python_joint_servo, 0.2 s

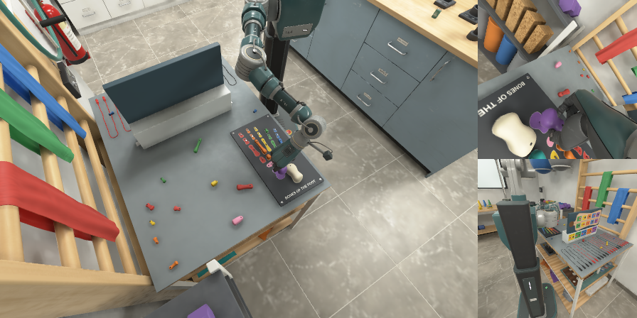R joints 90 19 -106 55 64 -92 96, 688 -198 866, -17 -8 -98, 47 -88 -2, 13, tips 14 27 124, 15 66 125, 7 45 63, -10 43 56, -22 41 51. Torso joints 638. Base. Camera 1076 -414 1692, -48 7 -88, 18 98 -2
arm.servo_j([1.570, 0.334, -1.843, 0.961, 1.121, -1.607, 1.681])
arm.gripper.move(0.013)
arm.move_thumb(0.014, 0.027, 0.124)
arm.move_index(0.015, 0.066, 0.125)
arm.move_middle(0.007, 0.045, 0.063)
arm.move_ring(-0.010, 0.043, 0.056)
arm.move_little(-0.022, 0.041, 0.051)
torso.move(0.638)
base.move(0.000, 0.000, 0.000)

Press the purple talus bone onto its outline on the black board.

arm.servo_j([1.571, 0.336, -1.843, 0.966, 1.120, -1.608, 1.684])
arm.gripper.move(0.000)
arm.move_thumb(0.015, 0.043, 0.120)
arm.move_index(0.018, 0.050, 0.120)
arm.move_little(-0.021, 0.041, 0.052)
